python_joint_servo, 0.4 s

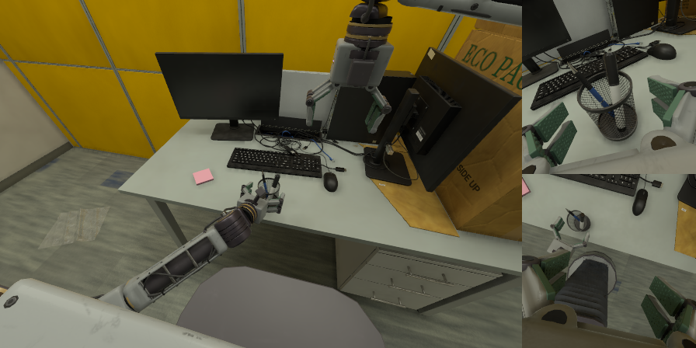R joints 124 30 -97 95 -60 97 -115, 505 -59 1141, 0 0 -100, 0 -100 0, 112. L joints -2 31 -34 129 -16 -53 43, 544 104 821, 90 -19 -39, -21 -98 0, 112. Torso joints 257. Camera 105 19 1347, 70 17 -69, 23 -97 0
right.servo_j([2.161, 0.523, -1.698, 1.657, -1.050, 1.699, -2.006])
right.gripper.move(0.112)
left.servo_j([-0.037, 0.542, -0.589, 2.259, -0.285, -0.919, 0.752])
left.gripper.move(0.112)
torso.move(0.257)

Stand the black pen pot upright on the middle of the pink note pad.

right.servo_j([2.162, 0.524, -1.698, 1.659, -1.049, 1.699, -2.004])
left.servo_j([0.030, 0.498, -0.598, 2.160, -0.262, -0.887, 0.738])
left.gripper.move(0.093)
